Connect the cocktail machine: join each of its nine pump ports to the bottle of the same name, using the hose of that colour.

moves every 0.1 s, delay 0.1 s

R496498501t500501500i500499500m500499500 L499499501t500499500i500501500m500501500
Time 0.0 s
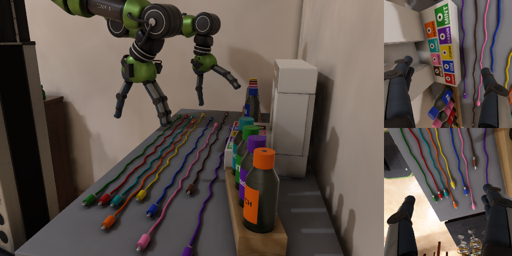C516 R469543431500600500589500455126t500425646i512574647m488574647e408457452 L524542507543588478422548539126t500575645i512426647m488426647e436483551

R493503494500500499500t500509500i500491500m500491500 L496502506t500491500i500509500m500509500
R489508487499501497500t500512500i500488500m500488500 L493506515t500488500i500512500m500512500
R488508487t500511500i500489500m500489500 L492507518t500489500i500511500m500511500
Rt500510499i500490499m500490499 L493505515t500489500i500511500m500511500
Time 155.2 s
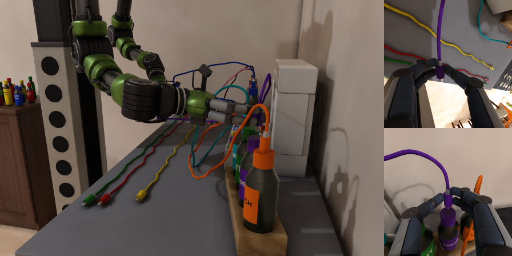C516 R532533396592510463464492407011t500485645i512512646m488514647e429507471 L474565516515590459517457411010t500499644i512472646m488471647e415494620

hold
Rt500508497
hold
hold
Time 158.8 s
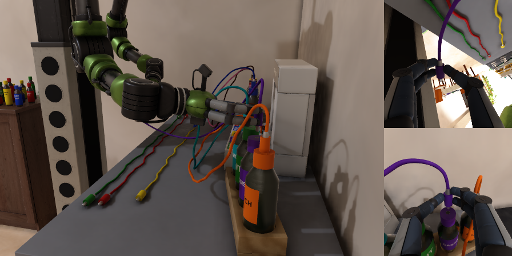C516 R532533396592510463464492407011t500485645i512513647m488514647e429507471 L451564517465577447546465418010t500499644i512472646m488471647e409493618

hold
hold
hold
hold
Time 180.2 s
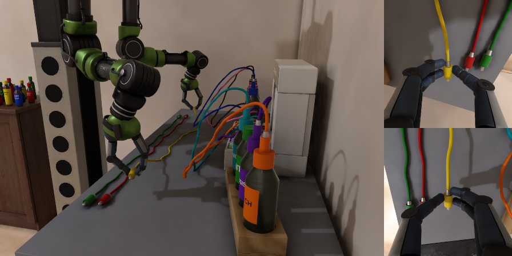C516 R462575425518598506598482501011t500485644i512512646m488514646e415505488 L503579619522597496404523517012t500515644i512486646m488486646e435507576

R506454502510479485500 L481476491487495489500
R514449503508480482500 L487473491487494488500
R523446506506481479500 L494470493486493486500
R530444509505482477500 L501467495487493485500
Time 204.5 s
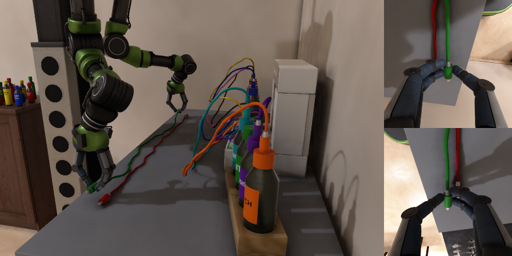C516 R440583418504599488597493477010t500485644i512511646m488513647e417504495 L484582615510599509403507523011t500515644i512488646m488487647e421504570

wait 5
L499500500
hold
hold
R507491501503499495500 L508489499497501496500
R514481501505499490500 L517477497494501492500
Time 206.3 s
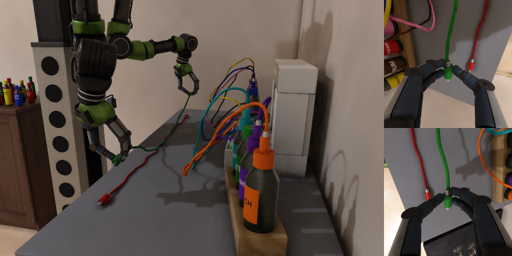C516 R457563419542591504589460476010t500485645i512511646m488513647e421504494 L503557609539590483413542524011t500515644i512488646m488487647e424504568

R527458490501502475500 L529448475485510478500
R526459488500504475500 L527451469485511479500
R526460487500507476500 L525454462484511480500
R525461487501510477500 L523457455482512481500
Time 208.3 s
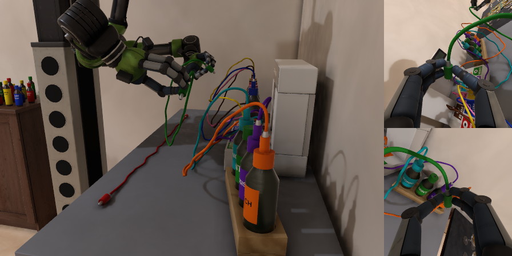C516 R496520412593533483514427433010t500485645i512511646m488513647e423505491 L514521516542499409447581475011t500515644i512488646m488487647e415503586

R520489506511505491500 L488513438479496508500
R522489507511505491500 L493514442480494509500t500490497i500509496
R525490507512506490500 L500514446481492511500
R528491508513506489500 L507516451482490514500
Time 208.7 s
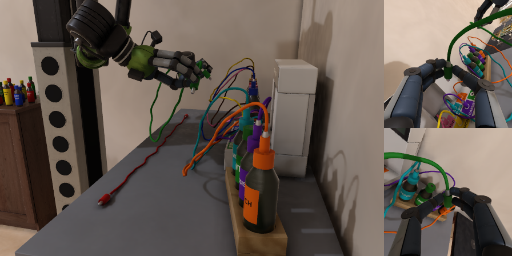C516 R502517414594527481504434425010t500485645i512511646m488513647e422505491 L510524497545481413443569455011t500515644i512488646m488487647e421504593

R531493508514506488500 L515518457484488516500
R533495508515506488500 L521521463486486518500
R534499507516507488500 L526525469489484519500
R534503506516507488500 L528529474491484520500
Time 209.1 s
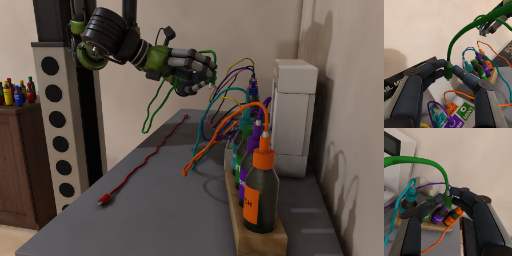C516 R511514416596519478492446416010t500485645i512511646m488513647e420505490 L515528483559474423440550437011t500515645i512488646m488487647e432506592

R533510504517508489500 L529536478493484522500
R531516502517508489500 L529541482495485523500
R528521500517509491500 L528546484497485523500
R525526499517508492500 L526548486498487522500
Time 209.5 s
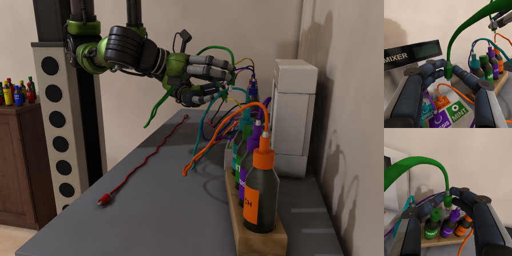C516 R522516417596512473479463410010t500485645i512511646m488513647e418505488 L524538476575482437443531423011t500515645i512488646m488487647e441507584

R521529498516508494500 L523549488499488520500
R518530497515507495500 L521547491500490519500
R514528497512506496500 L517542493501491516500
R511524497510505497500 L513535494501493514500
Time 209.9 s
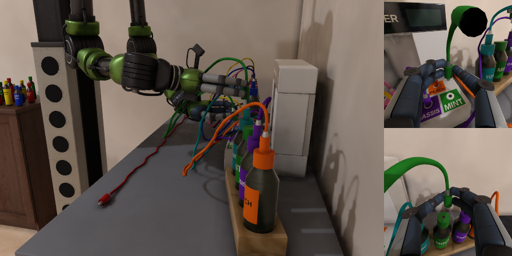C516 R530524416594510467469481407010t500485645i512511646m488513647e418506485 L532553472585498448449517416011t500515645i512488646m488487647e448507575

R508519498508504498500 L509527496501495510500i500507497
R505514498506503498500 L507519497501496508500t500493497i500505498m500507497
L504512499
R501504501 L502506500
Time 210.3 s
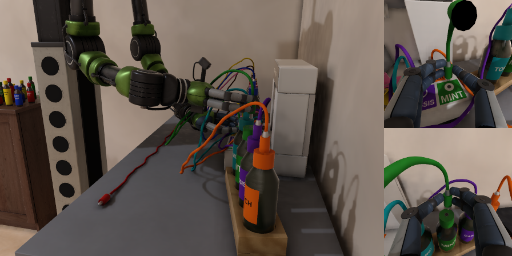C516 R533531415592511464464491407010t500485645i512511646m488513647e419506483 L536563470588509453453512413011t500515645i512488646m488487647e453506568

R500501501
hold
hold
hold
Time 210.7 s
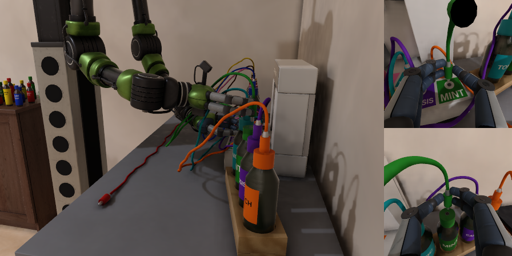C516 R533533415592511463464492407010t500485645i512511646m488513647e420506482 L537565470588512455453511412011t500516645i512488646m488487646e454506567

hold
hold
R498498502
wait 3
L500499501
hold
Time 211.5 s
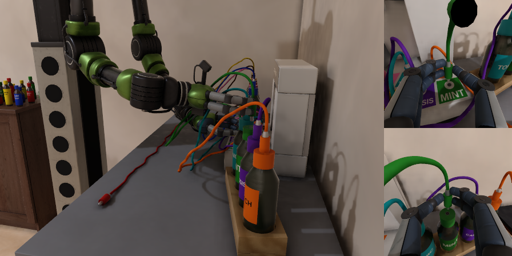C516 R533532415592511463464492407010t500485645i512511646m488513647e419506482 L537565470588512454453511412011t500516645i512488646m488487646e454506567

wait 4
R500503501501500501500t500516493i500488495m500486494 L499503500501500502500t500489496i500508497m500510496
R500507501503500501500t500518492i500486494m500484493 L499506499503500503500t500487495i500509497m500511496
R500510501 L499509499m500512496
R500511501t500518492 L499511499502499502500t500487495
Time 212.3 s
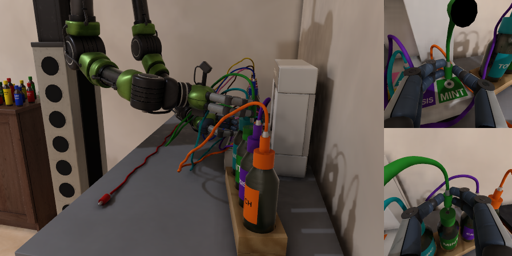C516 R533534415592512463464493407010t500485644i512511646m488513647e419506482 L537566470588514455453511412011t500515644i512488646m488487647e454506567

R500511501 L499513500i500510496
R500512501 L499514500500500501500
R499512501 L499514501
R499512501 L499512501t500486495i500511496m500512495
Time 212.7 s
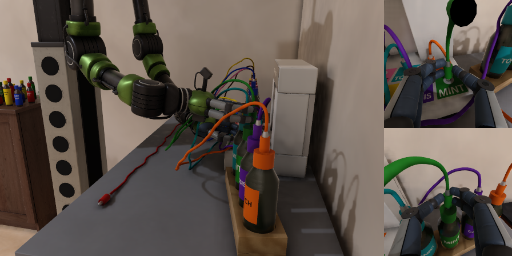C516 R533537415592512463464494407009t500485644i512511646m488513647e420507481 L537569470588515455453511412010t500515644i512488646m488487647e455505565

R499509501500500501500 L499510502t500485493i500512495m500514494
R500504500 L500506502t500483492i500514494m500516493
L500503502t500482492i500515494m500517493
hold
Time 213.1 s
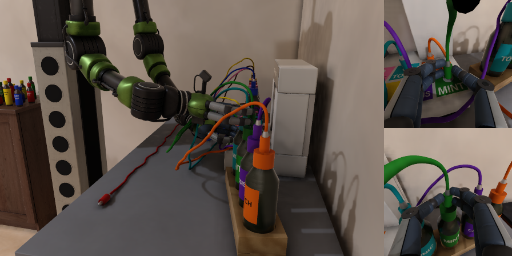C516 R533538415592512463464494407009t500485644i512511646m488513647e421507481 L537570470588515455453511412010t500514644i512488646m488487647e457505563

hold
hold
hold
R500514501 L500514501
R499523501t500526486i500479490m500477489 L500524501t500474485i500522489m500524488
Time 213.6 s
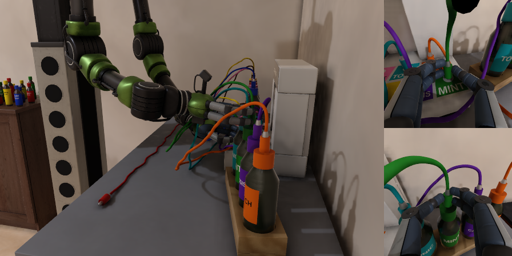C516 R533538415592512463464494407009t500485644i512511646m488513647e421507481 L537570470588515455453511413010t500514644i512488646m488487647e457505563

R500525501t500531481i500475486m500473486 L500526502t500469481i500526486m500528485
R500524500i500474486 L500524503
Rm500472485 Li500527486
R500518500 L500518503
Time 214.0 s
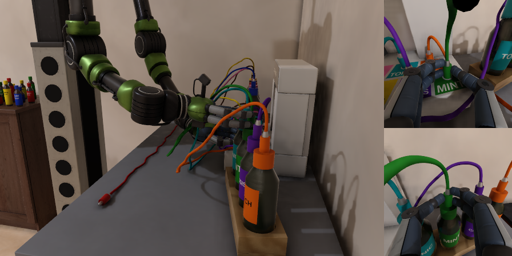C516 R533540415593509463464493407008t500486643i512511646m488513647e422507480 L537572469588512454453511412009t500512643i512487646m488486647e461503558

R500511500 L500512503
R500504500 L500504503
R500500500 L500500503
R500497500 L500497503
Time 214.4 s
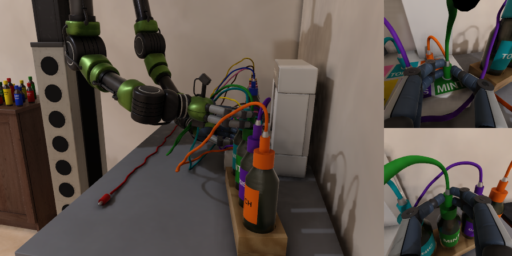C516 R533540415592511463464493407008t500486643i512511646m488513646e422507480 L537572469588513454453511412009t500512643i512487646m488486647e460503559

R499497500 L500497503
hold
hold
hold
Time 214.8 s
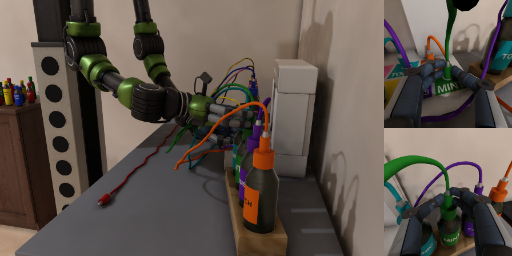C516 R533540415592513463464494407008t500486643i512511646m488513646e420507481 L537572469588516455453511413009t500512643i512487646m488486647e457505563

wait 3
Rt500527484i500477488m500475487 L499498502t500473485i500524488m500526487
Rt500515493i500489494m500487494 L497498503t500486493i500513494m500514493
R498498501t500499500i500503499m500501499 L494497504t500501500i500499499m500500498
R496498502t500494502i500508501m500506500 L489495507t500507502i500494500m500495499
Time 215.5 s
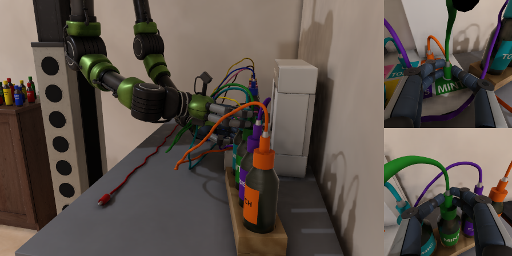C516 R533539415592513463464494407009t500486644i512512646m488514647e420507481 L537572470588516455453511412010t500513643i512487646m488486647e457505563

R492497503t500493502i500508501m500506500 L483494509501501501500t500507503i500493501m500494500
R488496505500500501500t500493502m500505500 L478493512501501502500t500507502i500494501m500494501
R484495506501499502500t500497501i500503500m500502500 L476492513502502503500t500505502i500497501m500497501
R481494508502499504500t500499500i500501500 L475491514502502504500t500501500m500499500
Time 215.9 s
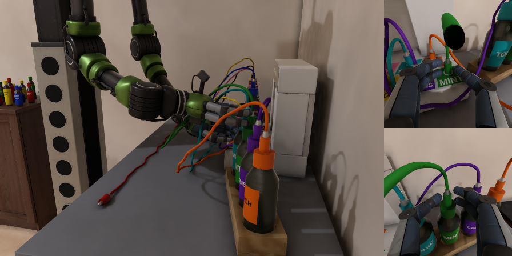C516 R532539415592513463464494407022t500480645i512519647m488519646e420506482 L533570472587517454452511413022t500520646i512481647m488482646e453506568

R478493509503498507500t500501500i500499500 L476491515502503504500t500499500
R477491509503497509500 L477492515503503504500t500498499i500501500
R476490510504496512500t500501500 L478492514503503504500
R476490509504496513500 L480492513503503504500
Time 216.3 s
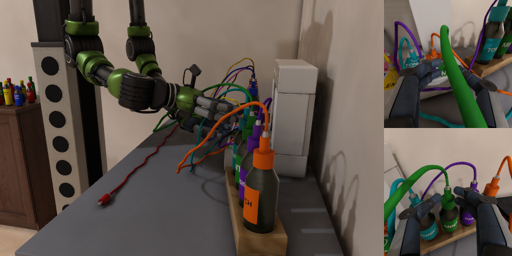C516 R525537418592521466467494406023t500479646i512519647m488520646e417505487 L525568476585523452449511415023t500521646i512481647m488481646e446507577

R477491509505496514500 L481493513502502504500
R477491509505496514500 L482494513502502504500
R478491508505495515500 L482494513503502504500
R477491509504495515500 L481494513503503505500
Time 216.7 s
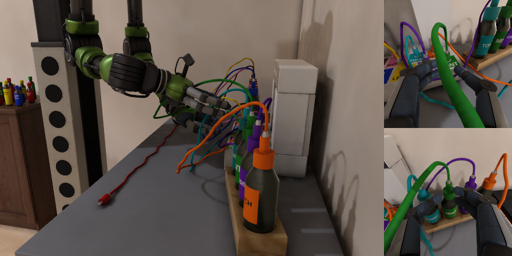C516 R518534421589535472472494404022t500480646i512519647m488520646e416505491 L519566480583528451446511416022t500520645i512481647m488481646e441507585

R478491508504495516500 L480494515503503505500
R478491508504495515500 L479493516503504505500
R478491508504496515500 L478493517504504505500
R478491508504496515500 L476493519504504506500
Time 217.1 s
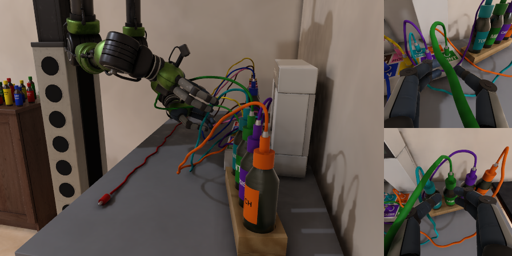C516 R511532423584550478478495403022t500480646i512519647m488520646e416504492 L513564484579534449443511419022t500520645i512481647m488481646e437507591

R478491508503495516500 L472492522505504507500
R479491508503495516500 L469491526506505508500
R480491508503495514500 L467491528506505508500
R482492508503496513500 L468492528506505508500
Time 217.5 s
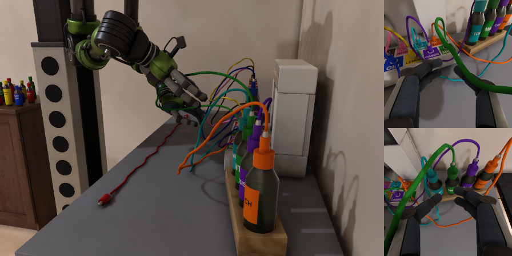C516 R505530425576563483483495402022t500480646i512519647m488520646e417505492 L506563490575541448439511422022t500520645i512481647m488481646e432505600

R485494506502497510500 L472493525505505507500
R489495504502498508500 L477494520505504506500
R493497502 L485496514
R496498501500499503500
